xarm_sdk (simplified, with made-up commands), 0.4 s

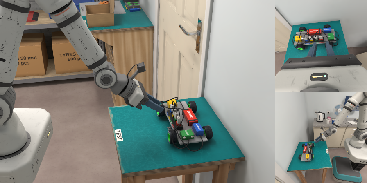R 564 112 140, 76 17 -62, 22 -98 0, 31. Camera 527 -893 784, -3 86 -50, 100 3 -1
arm.set_servo_cartesian([564.5, 111.8, 140.0, -179.6, -51.5, 12.4])
arm.set_gripper_position(241)

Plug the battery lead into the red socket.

arm.set_servo_cartesian([558.6, 111.0, 172.2, -179.8, -49.0, 12.5])
arm.set_gripper_position(654)
